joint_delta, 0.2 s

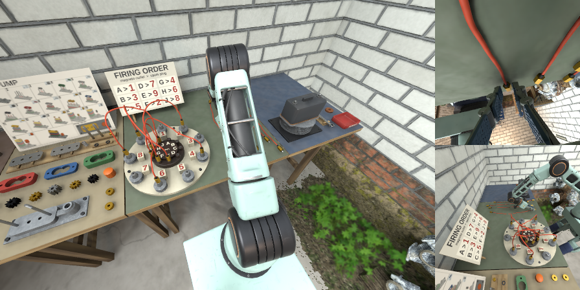R joints 10 52 -5 84 -16 93 -19, 369 -174 29, -78 -14 -61, 17 -98 1, 24. Torso joints 306. Base. Camera -8 105 588, 60 -25 -76, -38 -92 0

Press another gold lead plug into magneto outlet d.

R502500499514499486502500 B500500500
